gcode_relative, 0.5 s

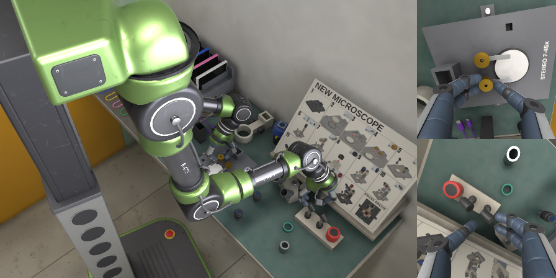R 538 -250 845, 0 0 -100, -79 61 0, 30, tips 0 -24 146, 12 23 147, -12 23 146. L 383 93 769, 0 0 -100, -100 -1 0, 22, tips 0 22 145, 12 -17 146, -12 -18 146. Base. Camera -59 -692 1991, 28 56 -78, 89 -45 0

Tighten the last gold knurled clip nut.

T1 G91 G1 X0.0 Y0.0 Z0.0 A0.0 B0.0 C0.0 S29.9
T2 G91 G1 X0.6 Y0.4 Z-0.3 A-0.1 B0.0 C-12.8 S0.5
T2 M100 (thumb) 0.0 -18.1 -6.9
T2 M100 (index) 0.0 10.1 -4.1
T2 M100 (middle) 0.0 13.9 -4.6
